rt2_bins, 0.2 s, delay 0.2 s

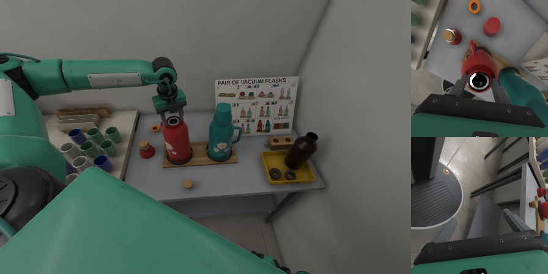R 218 -59 -6, -5 73 -68, 32 65 69, 110. L 506 377 244, 0 0 -100, 81 -59 0, 57. Base. Head 27 50. Camera 121 37 735, 57 29 -77, 45 -89 0

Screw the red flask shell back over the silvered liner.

0 128 128 128 128 128 128 0 128 128 128 128 129 39 145 128 128 128 128 128
